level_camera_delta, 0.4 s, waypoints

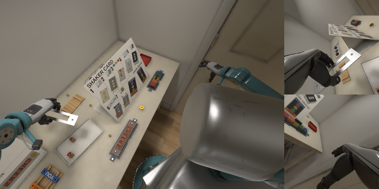R 432 597 560, 5 92 38, -46 -32 83, 96, tips 15 -12 123, 21 106 124, 4 106 125. L -351 511 222, -17 96 20, -24 16 -96, 39, tips 15 -19 124, 22 -73 125, 4 -73 125. Base. Camera 1528, 4 84 54, 100 -4 0

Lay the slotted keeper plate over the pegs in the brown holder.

R500500500500500500500t500500500i500500500m500500500 L605505464492565516485t501483496i499512497m500507498 B500500500
